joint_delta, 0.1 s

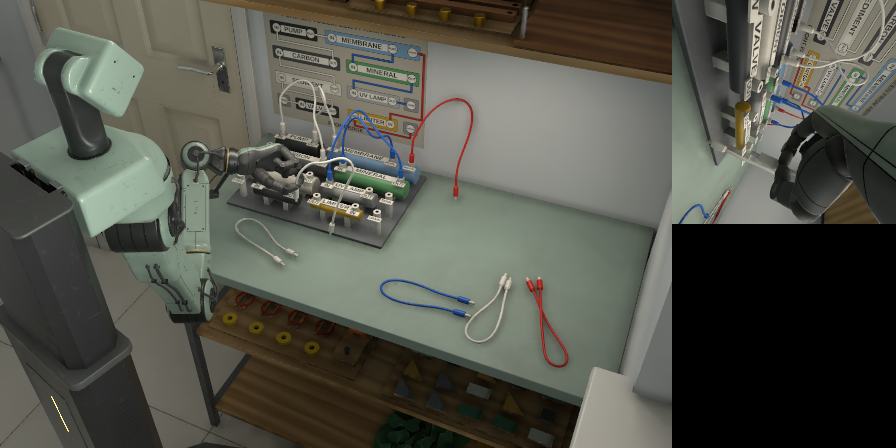R joints -41 17 115 -74 -94 -32, 567 96 163, 16 -94 -31, 99 17 0, 0, tips 24 45 129, 27 62 131, 8 55 75, -14 52 67. Torso joints 532. Base. Camera -414 -946 1249, 55 52 -65, 66 -75 -4

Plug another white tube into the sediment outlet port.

R511504463521486549500t500514492i501487491m500500500r500500500 B500500500
